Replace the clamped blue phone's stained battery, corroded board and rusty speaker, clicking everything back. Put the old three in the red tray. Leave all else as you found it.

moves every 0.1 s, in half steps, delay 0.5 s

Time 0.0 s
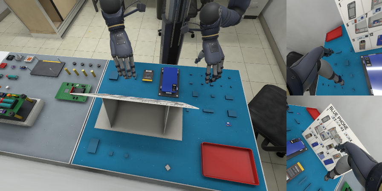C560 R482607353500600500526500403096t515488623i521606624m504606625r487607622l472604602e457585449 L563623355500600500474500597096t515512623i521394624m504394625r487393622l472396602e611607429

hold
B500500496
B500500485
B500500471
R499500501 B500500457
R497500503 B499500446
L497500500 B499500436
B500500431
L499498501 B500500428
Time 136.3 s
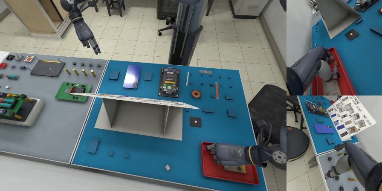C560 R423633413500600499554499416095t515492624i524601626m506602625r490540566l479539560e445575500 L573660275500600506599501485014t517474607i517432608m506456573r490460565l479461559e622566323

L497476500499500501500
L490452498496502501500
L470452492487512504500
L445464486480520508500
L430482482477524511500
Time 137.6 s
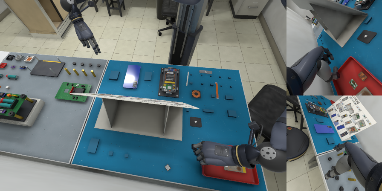C560 R423633413500600499554499416095t515492624i524601626m506602625r490540566l479539560e445575500 L554648269489598484593505463014t517474607i517432607m506456574r490460566l478461560e621564320

L433522479479518509500
L444518482489512505500
L456512484496504501500
L476506492
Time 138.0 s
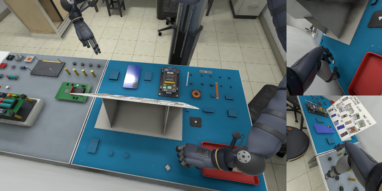C560 R423633413500600499554499416095t515492624i524601626m506602625r490540566l479539560e445575500 L537650264476592470584504446014t517474607i517432607m506456574r490460566l478461560e610573319

L493502498
hold
hold
hold
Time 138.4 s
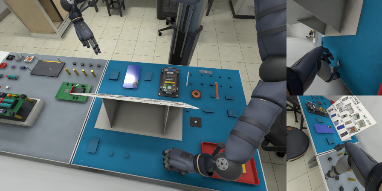C560 R423633413500600499554499416095t515492624i524601626m506602625r490540566l479539560e445575500 L521655259466586462575501434014t517474607i517432607m506456574r490460566l478461560e595579318

hold
hold
L499514496
L496526493
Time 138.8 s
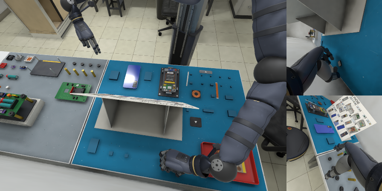C560 R423633413500600499554499416095t515492624i524601626m506602625r490540566l479539560e445575500 L519656259466586461576500435014t517474607i517432607m506456574r490460566l478461560e592580317

L496524496
L499516499
L500510500
hold
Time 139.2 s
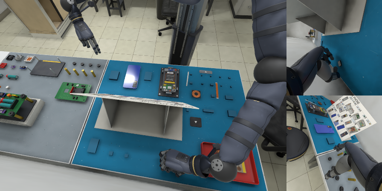C560 R423633413500600499554499416095t515492624i524601626m506602625r490540566l479539560e445575500 L519656258466586461576500435014t517474607i517432607m506456574r490460566l478461560e592580317

hold
hold
hold
Lt500491499i501508500
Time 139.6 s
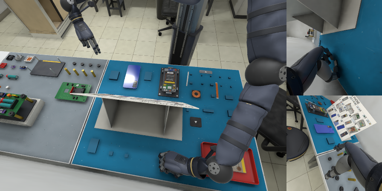C560 R423633413501600499554499416095t515492624i524601626m506602625r490540566l479539560e445575500 L518661258466586461576501435014t517474607i517432607m506456574r490460566l478461560e586581317

Lt500496500i500501500
Lt500496499i500503499m500500498r500500498l501500498
Lt500501500i500501500m500500501r500500501l501500500
Lt500502499i501504499m500500499r500501500
Lt500501500i500502500m500500501r500500501l500500501
Lt500496500i500505500
